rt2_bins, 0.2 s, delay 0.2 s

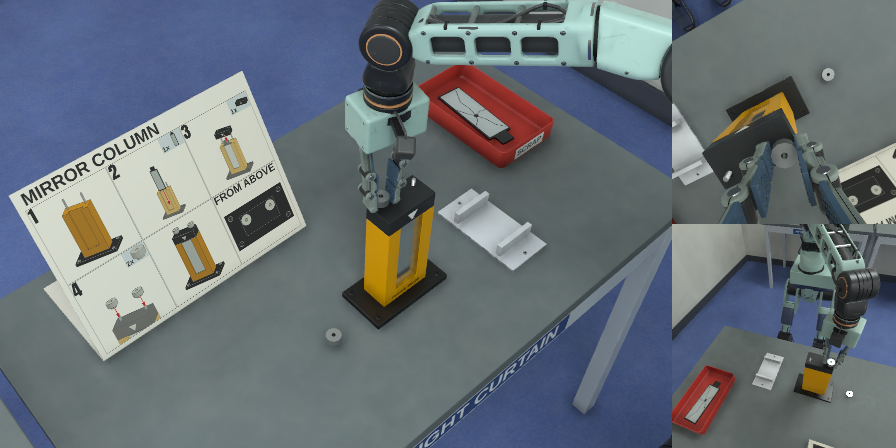R 642 183 251, 1 0 -100, 25 97 0, 24. Base. Camera 85 799 1128, 48 -45 -75, -69 -73 0

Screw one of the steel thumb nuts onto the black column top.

0 128 128 127 128 128 127 255 128 128 128
